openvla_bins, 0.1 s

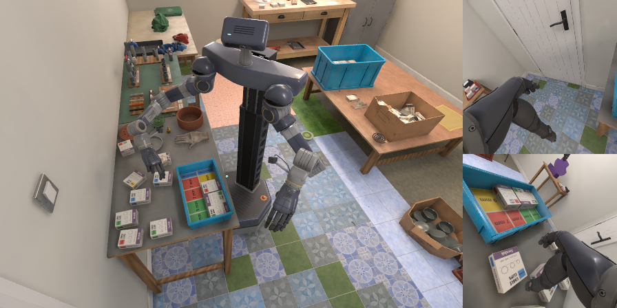R -377 89 1203, -7 78 62, 67 49 -55, 88, tips 15 -5 124, 24 98 125, 6 98 125, -10 40 66, -21 39 60. L 155 221 888, -20 65 73, 39 -63 67, 96, tips 15 12 123, 21 -106 124, 4 -106 125, -13 -107 122, -28 -104 102. Base. Camera 1070, 1 -67 -74

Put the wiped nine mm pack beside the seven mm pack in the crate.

110 128 130 128 121 125 234 128 128 128 128 128 128 128 128 128 128 128 128 128 128 128 128 128 128 128 128 128 255 128 128 128 128 128 128 128 128 128 128 128 128 128 128 128 128 128 128
